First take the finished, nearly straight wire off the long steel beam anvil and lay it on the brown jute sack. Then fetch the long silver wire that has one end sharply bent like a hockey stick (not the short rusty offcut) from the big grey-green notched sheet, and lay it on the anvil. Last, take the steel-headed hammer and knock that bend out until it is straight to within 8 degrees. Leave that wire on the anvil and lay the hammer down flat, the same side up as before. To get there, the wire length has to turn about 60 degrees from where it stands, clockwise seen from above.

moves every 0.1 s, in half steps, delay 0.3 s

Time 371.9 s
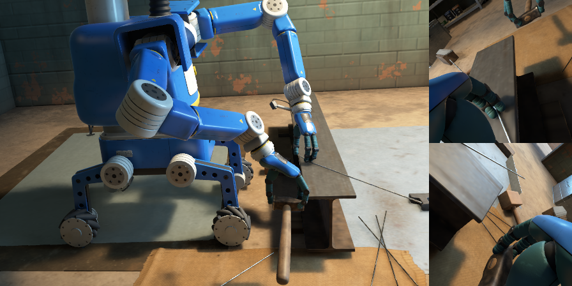C520 R537643528492599491597506477058t514511625i525579625m500589626e458561486 L563642607486599495467500594059t516490625i521416626m504416625e551533686

hold
hold
L498506500
L498508500500502502500
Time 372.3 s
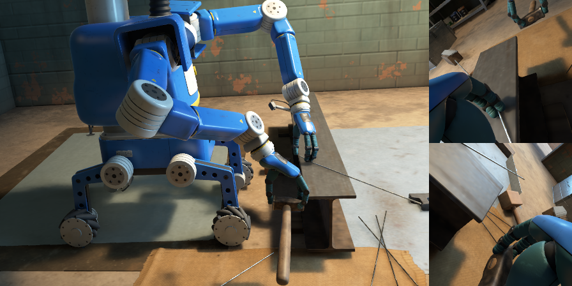C520 R537643528492599491597506477058t514511625i525579625m500589626e458561486 L563642607487599492464503593060t516491625i521416626m504416626e551537691

L498506502500506502500
L501506504500512500500t499500499
L503506504500520500500
L505506505500526500500
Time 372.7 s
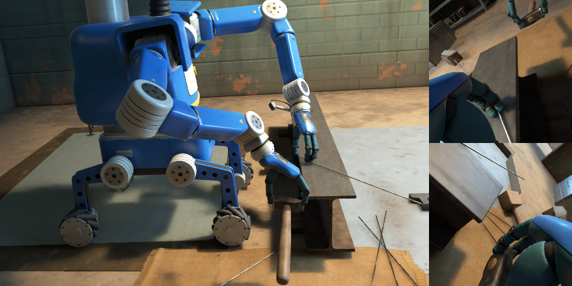C520 R537643528492599491597506477058t514511625i525579625m500589626e458561486 L563642607487599492464503593059t516491625i521416626m504416625e551537691

L507504505502530502500
L509504506502534500500
L511506506502534500500t495500500
L509506504500532500500t498500500m499498500
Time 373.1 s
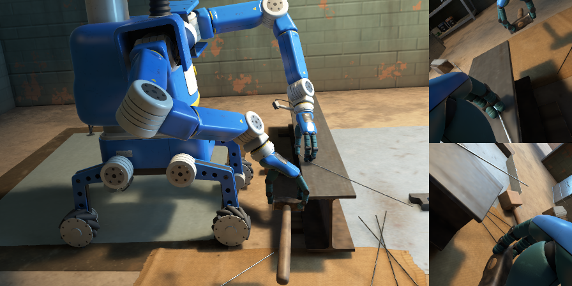C520 R537643528492599491597506477058t514511625i525579625m500589626e458561486 L564642607486599493477504597059t518491624i521416626m504416625e552532684

L507504503502526500500
L505504503502520500500
L503504504500512500500
Lm500498501
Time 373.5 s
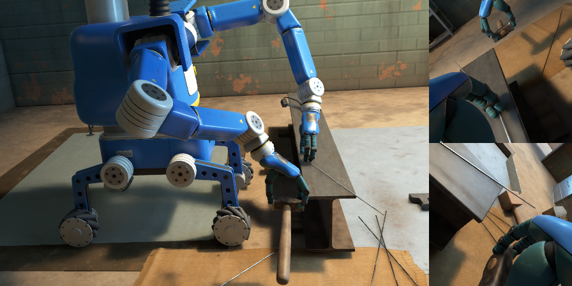C520 R537643528492599491597506477058t514511625i525579625m500589626e458561486 L566642608485599496498503600059t516491624i521416626m504416625e552528673

L500504502
Lt498501501
hold
hold
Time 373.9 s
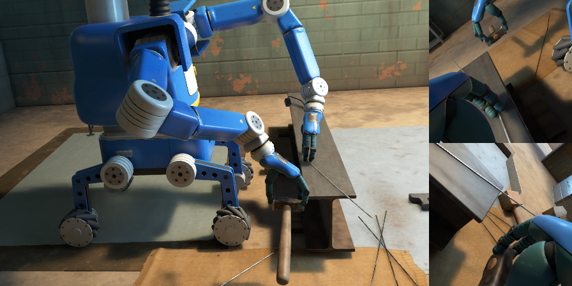C520 R537643528492599491597506477058t514511625i525579625m500589626e458561486 L566642608484599498505503600060t515490624i521416626m504415625e551527670

L498500500
L498494500500498498500t499501500m501500500e499496506
L496490499500492498500t500496500i500504500m500502500e501500518
L493490495500482498500t502489499i500508499m500505499
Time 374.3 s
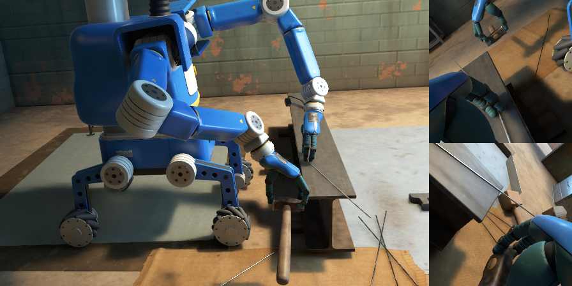C520 R537643528492599491597506477058t514511625i525579625m500589626e458561486 L566642608484599498505503600060t515490625i521416626m504415626e551527669

L490494492500472498500t502483498i500511499m500507499
L488498488498464498500t500504500i500496500m500499500
L485502485496460499500
L484502481496460499500
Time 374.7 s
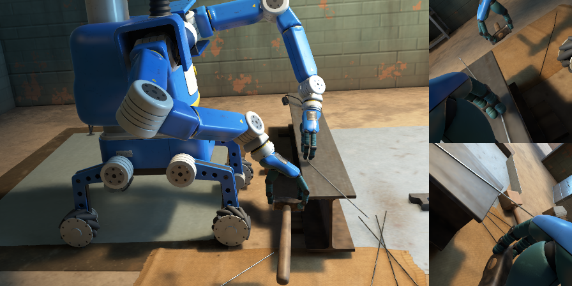C520 R537643528492599491597506477058t514511625i525579625m500589626e458561486 L566640607486599497497503600049t515484625i521422625m504418625e551527673

L484504479496460499500
L486504480496460499500
L486504482493462497500
L491502483493466495500
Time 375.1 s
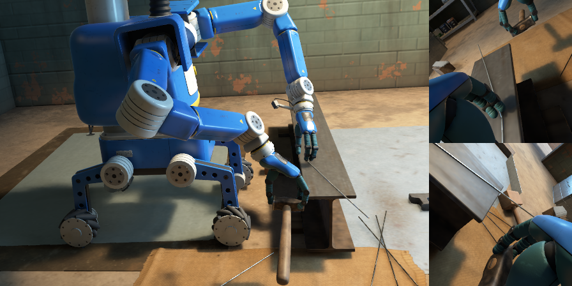C520 R537643528492599491597506477058t514511625i525579625m500589626e458561486 L563640604488599492471504596058t515490625i521416625m504416625e552532684

L493504487495472495500
L494504491495478497500
hold
hold
